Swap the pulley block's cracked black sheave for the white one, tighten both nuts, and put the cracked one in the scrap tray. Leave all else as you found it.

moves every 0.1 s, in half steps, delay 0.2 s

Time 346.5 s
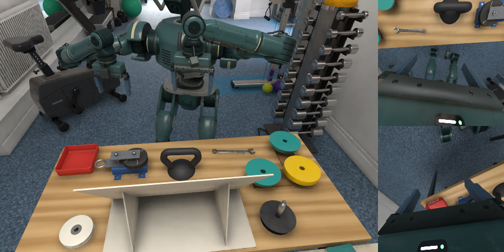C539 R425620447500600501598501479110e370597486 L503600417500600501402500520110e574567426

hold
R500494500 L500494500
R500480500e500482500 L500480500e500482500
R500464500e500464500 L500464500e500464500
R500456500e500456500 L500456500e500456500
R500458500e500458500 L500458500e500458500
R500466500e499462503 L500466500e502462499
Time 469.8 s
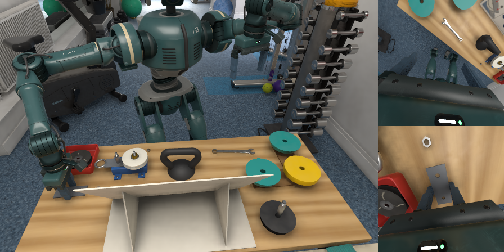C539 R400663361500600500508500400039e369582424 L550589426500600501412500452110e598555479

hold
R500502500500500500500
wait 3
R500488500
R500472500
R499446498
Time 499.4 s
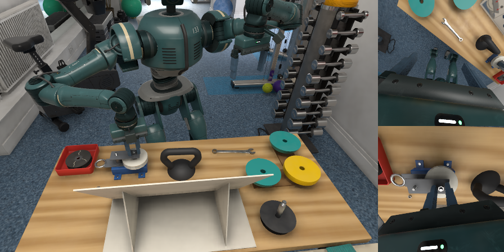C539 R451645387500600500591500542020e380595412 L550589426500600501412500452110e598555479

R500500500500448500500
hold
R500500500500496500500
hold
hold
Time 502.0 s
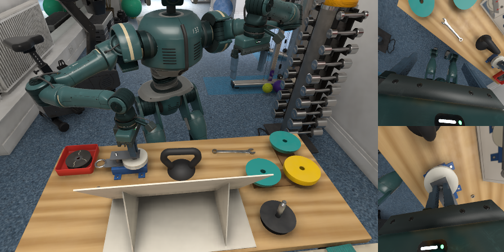C539 R451645387500600500468500405012e380596412 L550589426500600501412500452110e598555479

R500500500502610499500
R499500503502610499500
R499500503502610499500
R499500503503610501500
R501500502503610501500
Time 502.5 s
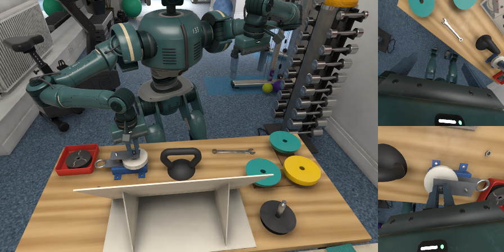C539 R451645387501600499402501479012e380596412 L550589426500600501412500452110e598555479

R501500502502608499500
R501500502502610499500
R501500502502600499500
R501500502502578499500
R501500502502550499514
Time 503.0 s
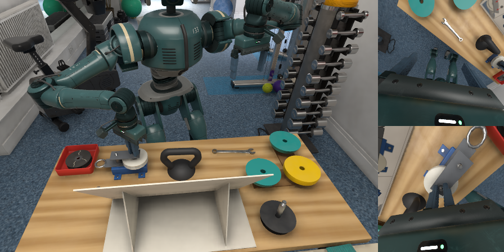C539 R451645387500600500431500572012e380598412 L550589426500600501412500452110e598555479

R501500502502522499508
hold
R499500498500500500500
R499500498500476500500
R500500500500432500500
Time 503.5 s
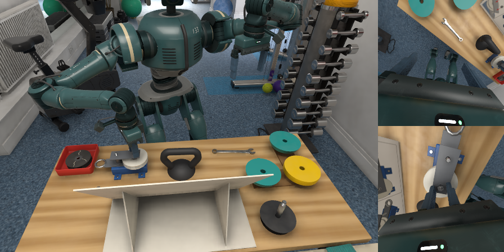C539 R451645387500600500449500586026e381598412 L550589426500600501412500452110e598555479

R500500500498400501500
R500500500498392501500
R500498500498392501500
R500498500500390500500
R500500500500388500500
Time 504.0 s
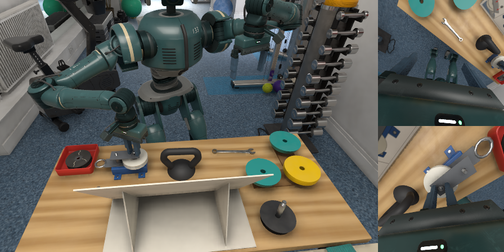C539 R451645387500600500402500518020e381598412 L550589426500600501412500452110e598555479

R500502500499390498500e497490502
R500500500497390499500
R500498500498392501500
R500500500498392501500
R500500500500392500500
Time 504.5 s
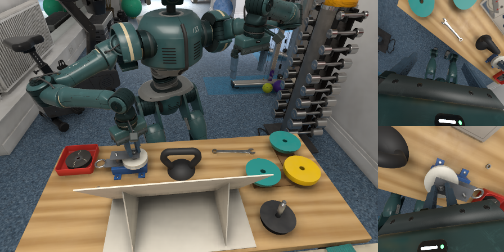C539 R451645387500600500436500423020e380596412 L550589426500600501412500452110e598555479

R498500501500390500500
R500500500498390501500
R500500500498390501500
R500500500500390500500
R500500500500390500500
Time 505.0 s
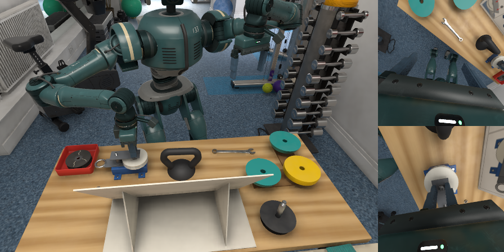C539 R451645387500600500533500406020e380596412 L550589426500600501412500452110e598555479

R500500500498392501500
R500500500498390501500
R500498500500390500500
R500498500500390500500
R500500500498392501500
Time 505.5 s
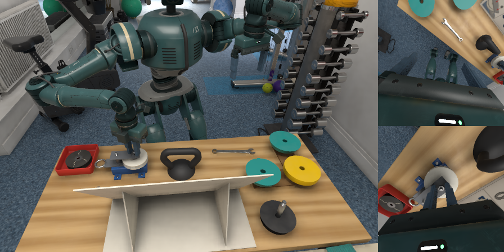C539 R451645387500600500598500482020e380595412 L550589426500600501412500452110e598555479

R500500500498390501500
R500500500500390500500
R500500500500400500500
R500500500498422501500
R500500500498450501500
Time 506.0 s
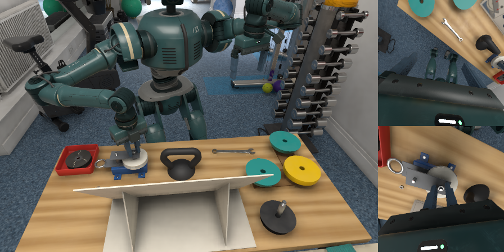C539 R451645387500600500568500574020e380594412 L550589426500600501412500452110e598555479

R500500500500478500500
hold
hold
R500500500500502500480
hold
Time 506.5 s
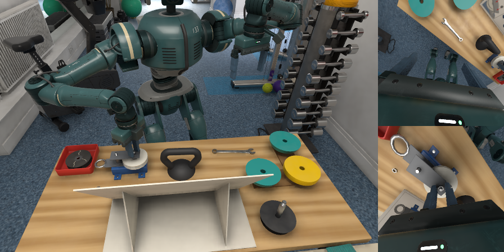C539 R451645387500600500549500587020e380594412 L550589426500600501412500452110e598555479

hold
hold
R500500500500508500500
R500500500500546500500
R500500500502586499500
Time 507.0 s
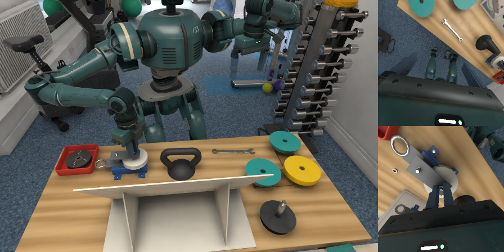C539 R451645387500600500551500586012e380594412 L550589426500600501412500452110e598555479

R500500500502604499500e497494499
R500500500502610499500
R500500500500610500500
R500500500500608500500
R500500500502610499500
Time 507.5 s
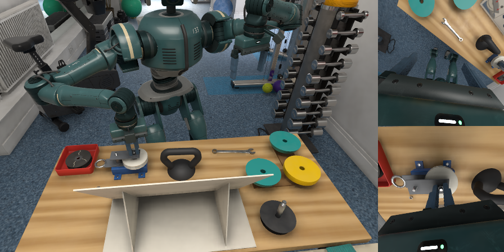C539 R451645387500600500600500509012e380594411 L550589426500600501412500452110e598555479

R500500500502610499500
R500500500500608500500
R500500500500608500500
R500500500502610499500
R498500501502610499500
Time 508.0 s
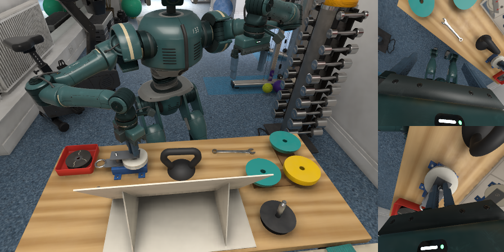C539 R451645387500600500558500419012e380595411 L550589426500600501412500452110e598555479

R498500501502610499500
R498500501500610500500
R498500501500608500500
R498500501503610501500
R498500501503610501500
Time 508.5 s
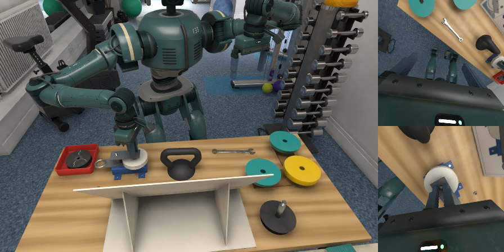C539 R451645387500600499459500409012e380596412 L550589426500600501412500452110e598555479

R499500503502610499500
R499500503502610499500
R499502503502610499500
R499502503502608499500
R499502503502610499500
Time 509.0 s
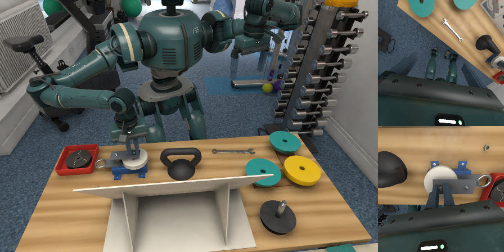C539 R451645387500600500401500490012e380597412 L550589426500600501412500452110e598555479

R499502503503610501500
R501502502503606501500e501496497
R501502502502590499500
R501502502502568499500
R500500500502538499500
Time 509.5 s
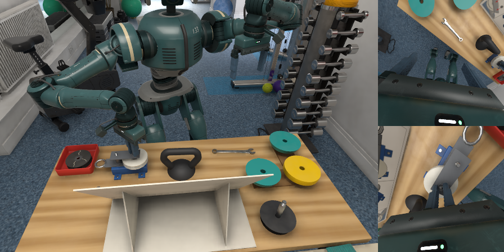C539 R451645387500600500435500576013e380597412 L550589426500600501412500452110e598555479

R498500501500514500500
hold
hold
R498500501500500500515
R498500501500500500511
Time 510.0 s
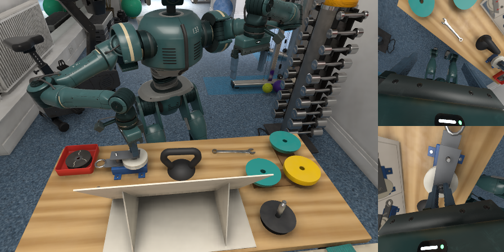C539 R451645387500600500449501586014e380597412 L550589426500600501412500452110e598555479

hold
hold
hold
R500488500
R499476498500496500500
R494470494500476500500
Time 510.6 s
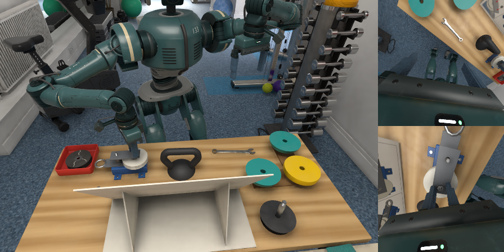C539 R451645387500600500449500586025e380597412 L550589426500600501412500452110e598555479

R487470489500452500500
R478480482500424500500
R474492478498404501500
R471500477498396501500
R471502477498394501504
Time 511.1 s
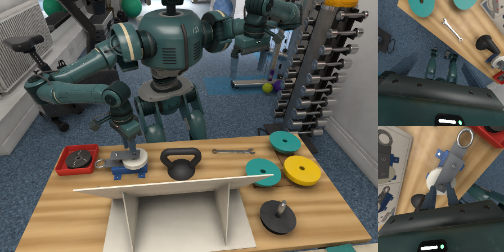C539 R447638384500600500417500556025e378593413 L550589426500600501412500452110e598555479

R470500476498394501500
R471500477498394501500
R471500477498396501500
R471500477498394501500
R471500477500396500500
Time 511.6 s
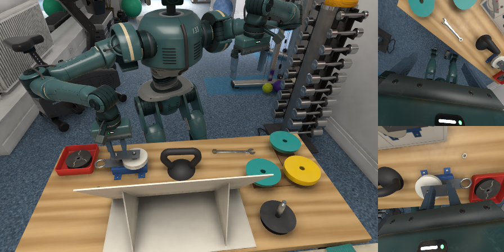C539 R439638378500600500408500460029e375589416 L550589426500600501412500452110e598555479

R471500477498396501500
R471500477498394501503
R473500476498394501500
R473500476498394501496
R471500477498394501500
